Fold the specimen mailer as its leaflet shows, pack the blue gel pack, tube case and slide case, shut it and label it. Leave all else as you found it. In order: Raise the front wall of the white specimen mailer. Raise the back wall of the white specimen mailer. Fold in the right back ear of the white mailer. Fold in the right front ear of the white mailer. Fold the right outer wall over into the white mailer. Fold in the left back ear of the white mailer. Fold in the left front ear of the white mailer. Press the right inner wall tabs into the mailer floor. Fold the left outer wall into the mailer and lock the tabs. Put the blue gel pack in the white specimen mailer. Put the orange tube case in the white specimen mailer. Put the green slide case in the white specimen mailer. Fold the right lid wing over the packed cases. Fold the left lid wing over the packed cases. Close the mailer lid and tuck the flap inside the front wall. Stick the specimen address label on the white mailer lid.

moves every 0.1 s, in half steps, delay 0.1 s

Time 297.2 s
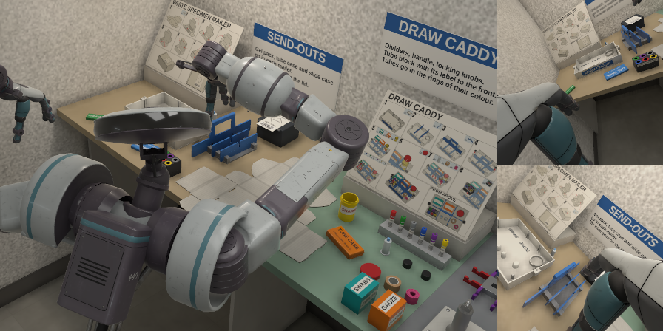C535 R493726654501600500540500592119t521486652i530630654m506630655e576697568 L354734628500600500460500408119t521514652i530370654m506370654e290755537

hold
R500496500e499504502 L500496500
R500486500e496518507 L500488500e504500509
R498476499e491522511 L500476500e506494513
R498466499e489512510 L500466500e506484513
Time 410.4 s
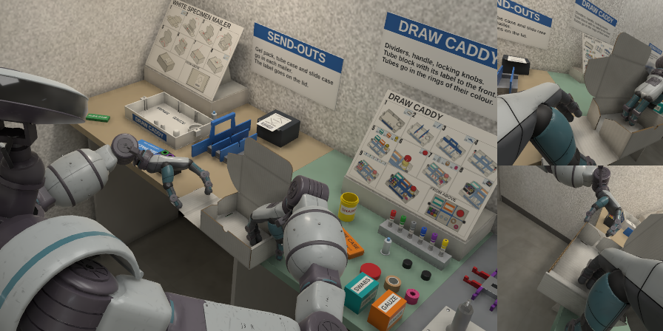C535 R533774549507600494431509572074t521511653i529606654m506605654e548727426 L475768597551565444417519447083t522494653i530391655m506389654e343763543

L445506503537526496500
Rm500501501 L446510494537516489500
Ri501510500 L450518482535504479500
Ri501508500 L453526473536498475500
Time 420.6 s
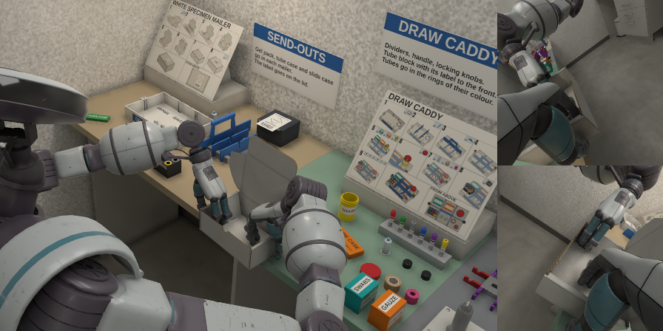C535 R532774550507600495431509572074t521511653i529602654m506608654e548727426 L490772578500600500432500573027t523460651i530413655m506412654e371737571

Ri500508500m500490501 Lt500496499i500510498m500505499
Ri500507500 Lt500496499i500510498
Rm500489501 L500500507t500496499i500511498m500505499
L500496507t500495499i500511498m500505499
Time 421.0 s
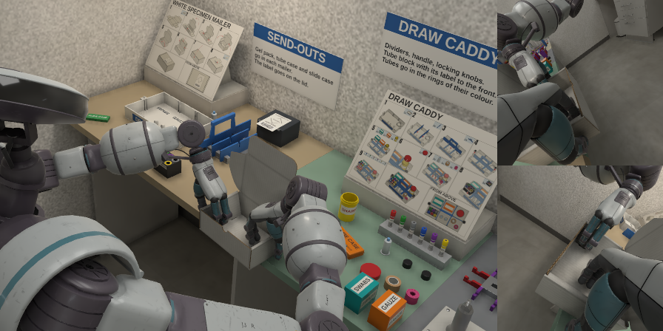C535 R532774550507600495431508572075t521511653i529605654m506607655e548727426 L490772577500600500432500573022t523456650i530414654m506413654e371737571

Ri501506500 L500496507t500494499i500512498m500506499
Lt500493498i500513497m500506498
Lt500492498i500514497m500507498
Ri501504501 Lt501490497i499515496m500507498
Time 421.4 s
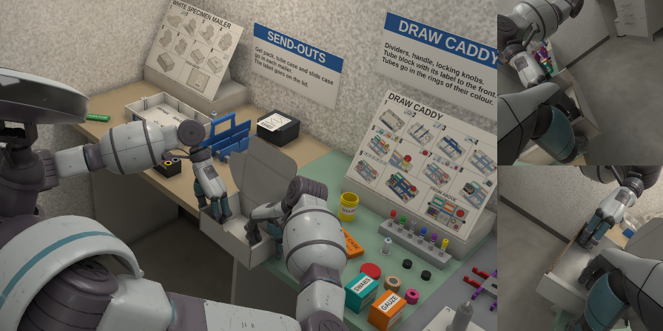C535 R532774550507600495431509572073t521511653i530607654m506602655e548727426 L490771577500600500432500573020t523455651i530415655m506415654e371736571

Rm500496501 Lt501489497m500507498
Rm500498500 Lt501488496i499515496m500507498
Lt501488496i500516496
Ri501502500m499501500 Lt501486496i500517496m500508498
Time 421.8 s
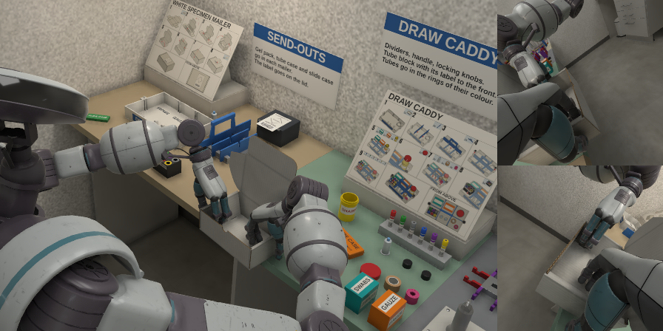C535 R532774550506600494431508572072t521511653i530607655m506600655e548726426 L490771578500600500432500573017t522454651i529417655m506416654e371736571

L501496505t501485495i500516495
Rm500504500 L501492505t501484494i500516495m500507498
Ri500500501m500505500 L502492504t502483493i500516495m500507498
Rm500506500 Lt502483493
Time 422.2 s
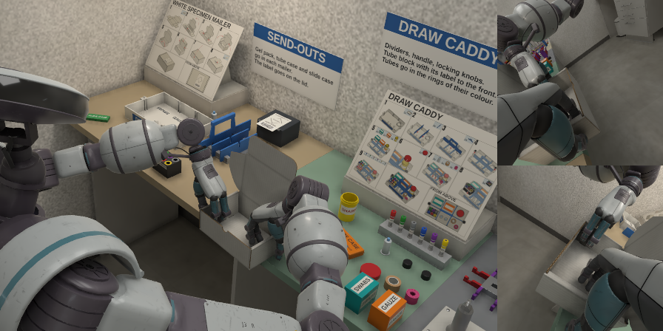C535 R532774550506600494431508572072t521511653i530607654m506600655e548727426 L490771578500600500432500573010t523452650i530422654m506421653e371736571

Ri500500501m500506500 Lt502482493i499514496
Ri500500501m500505500 Lt502481493i499513496m501504499
Ri500500501 Lt502480492i499513496m501505499
Ri500499501 Lt502479491i500514495m500506498
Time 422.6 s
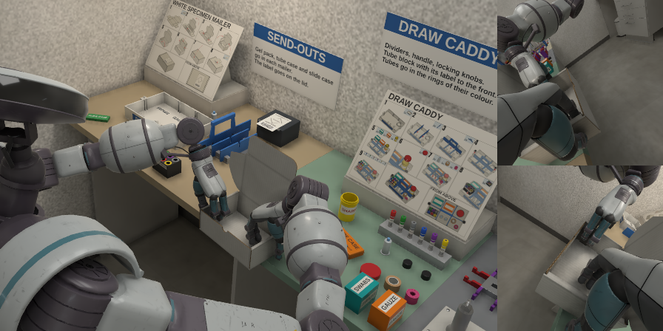C535 R532774550506600494431508572074t521511653i530606655m506605654e548726426 L490770578500600500432500573004t523450650i530426653m506425652e370736572

Lt502477491i500516495m500507498
L503510502t502476490i500517494
L503524502t502478491i499515495
Ri500499500 L504528500t501490496i499507498m500503499
Ri501498500 L504528500t500501500i500500499m500499500
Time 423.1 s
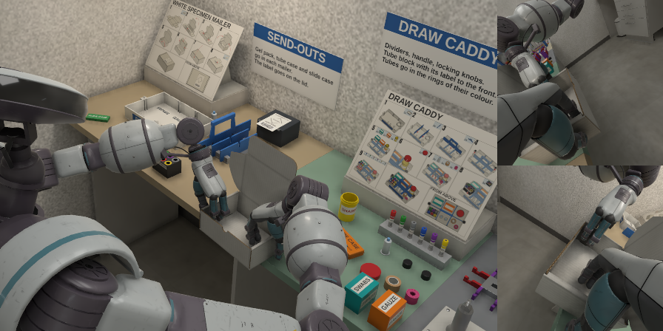C535 R532774550506600494431509572075t521511653i529606655m506607654e548726426 L490771578501600500432501573003t523450651i530426654m506425653e370736571

Rm500499500 Li500499500
L503520502t500501500m500498500
Ri501498501m499500501 Li500498500
Rm499500501 Lt500501500i500498500m500498500
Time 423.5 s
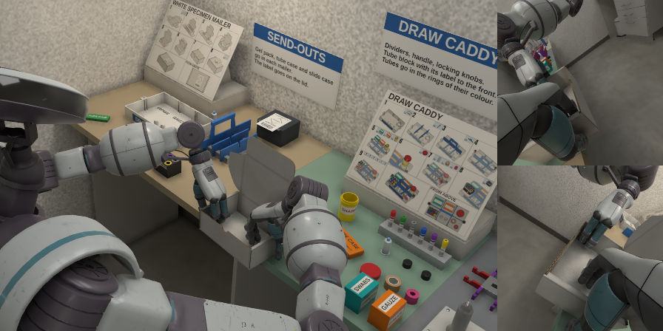C535 R532774550506600494431508572074t521511653i530606654m506606654e548727426 L490773578500600500432500573008t522453651i530425654m506424653e371737571

Lt500507500i500493500m500494500
Rm499499501 Lt500516501i500489501m500490501
Lt499517501m500491501
Ri501497501 Lt499511501i500495500m500495501
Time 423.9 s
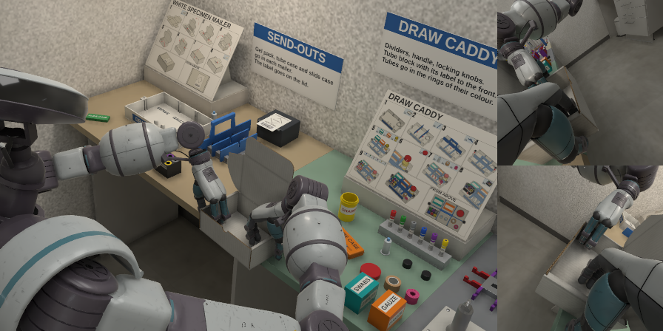C535 R532774550506600494431508572074t521511653i530606654m506606654e548727426 L490774578500600500432500573020t522459651i530418654m506418653e370737571

Lt499504501i500499500
Lt500501501
L513492510t500502501i500498501m500498501
L525474517i500498500m500498500
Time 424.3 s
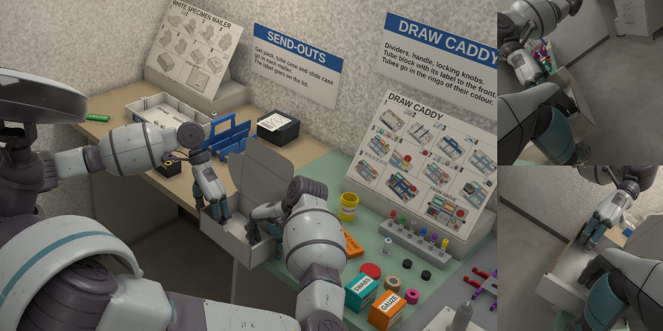C535 R532774550506600494431508572074t521511653i530605655m506605654e548727426 L490774578500600500432500573036t521470653i530413654m506413654e370737571

L527454521500496500500
L518442517498490499500
L509436517498486499500
Ri501497501m500499501 L503438518498486499500
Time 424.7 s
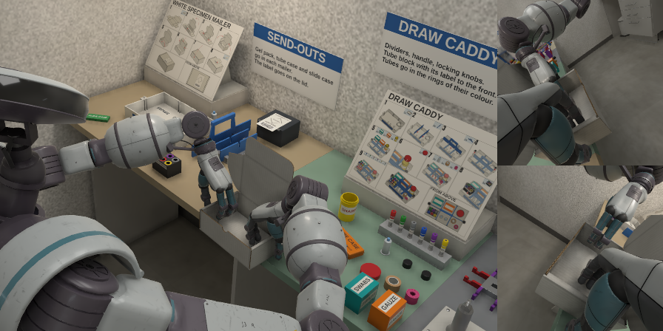C535 R532774550506600494431508572074t521511653i530605655m506605655e548727426 L494764581501600499429501571040t521472653i530412654m506412654e375734573

L498458527497484498500
L491486534497484498500
L491504527498488499500
L498506515
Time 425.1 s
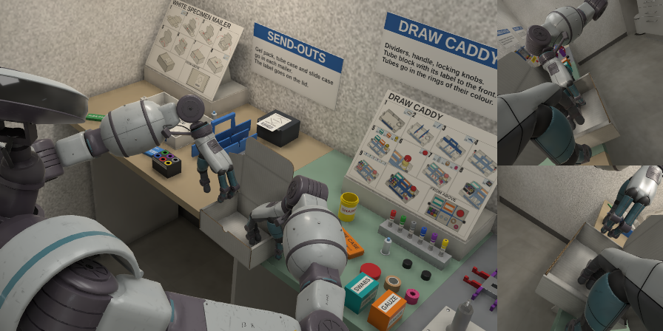C535 R532774550506600494431508572074t521511653i530605655m506605655e548727426 L493755586502600498422503562040t521472653i530411654m506412654e373731575

hold
Ri501498500 L503504502500500500500
hold
Rm499500500 L502512504
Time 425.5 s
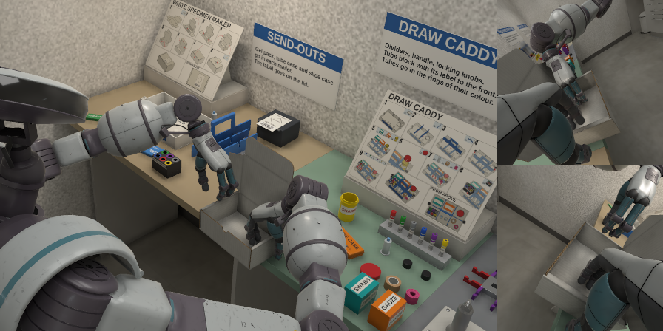C535 R532774550506600494431508572073t521511653i530605655m506605655e548727426 L492755587503600498420503560040t521472653i530411654m506412654e371731575

L502522504
L503528502
L503526502
L502530504
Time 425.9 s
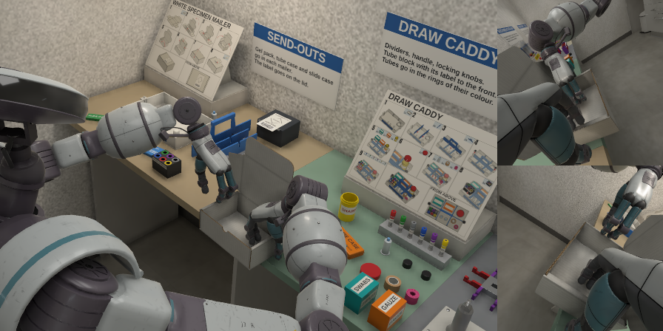C535 R532774550506600494431508572074t521511653i530605654m506605654e548727426 L492757587503600498420504560040t521472653i530411654m506412653e371732574

Rm500499500 L502534504m500498503
L501538505m500497504
L499542506m500496505
Ri502496501 L499546506m500495505e497504498
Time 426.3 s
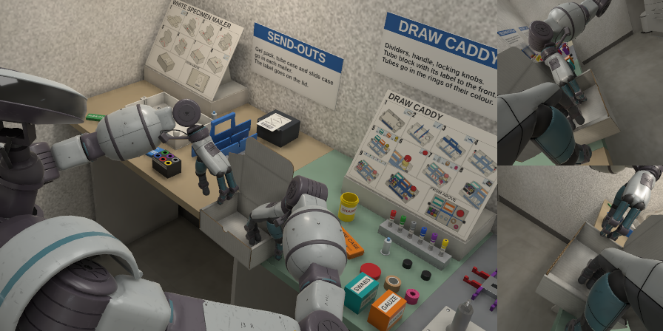C535 R532774550506600494432509573074t521511653i529606654m505606654e548727426 L493758587505600498420506560039t521472653i530411654m506415651e371733573

L499552506m499494506
Ri502495501 L498552508
hold
Ri502494501 Lm500492508
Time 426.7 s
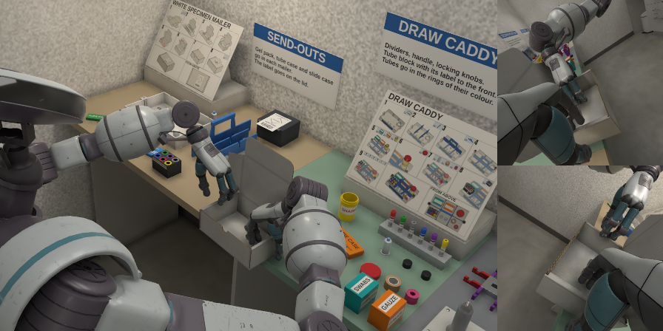C535 R532774549506600494432508573074t521511653i529607655m505605654e548726426 L493758586507600498421507560038t521472653i530411654m506416650e370733573

Ri502493501 Lm500491509
Lm500490509
Lm499488510
Rt500499500i503494500m500502500 L498552508t500501500m499486510
R505520499t500496500i503497501m500504500 L498536508t500505500i500496500m499481509
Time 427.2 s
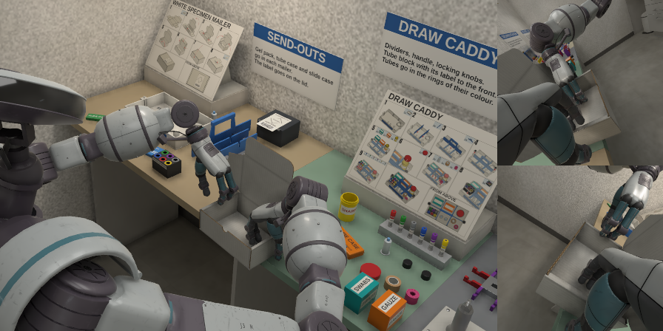C535 R532774549506600494432508573074t521511653i529606655m505605654e548727426 L493758586508600498421508560038t521472653i530411654m506416651e370733573

R505498499 L498516508t500508500i500492500m499476508
R511490497502498489500i502498501m501503500 L500498507t500510500i500490500m499471506
R521494496520498486500i501499500 L505482503t500511500i500489500m499470504
R527502490531500486500i499503499 L519484491506504501500t500512500i500489500m500483498
